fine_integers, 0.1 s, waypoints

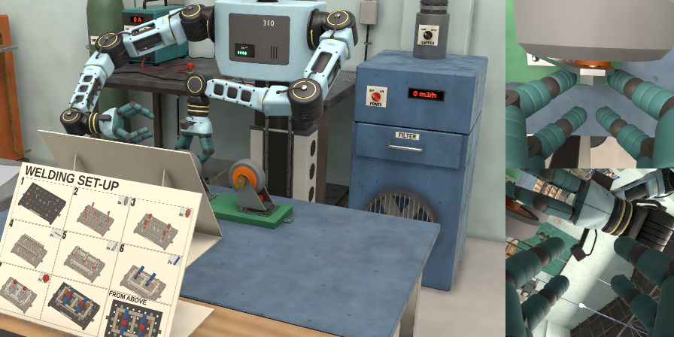R 399 -222 1010, -23 97 5, -54 -17 82, 37, tips 18 -27 131, 19 27 131, -19 26 131, -19 -26 131. L 368 -87 904, 20 0 -98, 3 -100 0, 23, tips 18 21 131, 19 -18 130, -19 -10 130, -19 13 130. Base. Camera 1913 782 1495, -86 -38 -33, -41 91 1
39850,-22220,101019,-8020,18261,20666,3730,1844,-2684,13094,1857,2665,13100,-1857,2634,13115,-1857,-2633,13125,36849,-8744,90363,-31231,-398,-3195,2303,1785,2130,13057,1857,-1793,12981,-1857,-999,13018,-1857,1302,13038,0,0,0

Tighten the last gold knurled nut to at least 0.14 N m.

39906,-22254,101006,-7990,18207,20666,3768,1849,-2680,13097,1857,2691,13093,-1857,2662,13142,-1857,-2596,13135,36790,-8768,90460,-31277,-330,-3080,4302,1885,2836,13112,1857,-3063,13087,-1857,-2328,13115,-1857,2339,13136,-6,-3,6
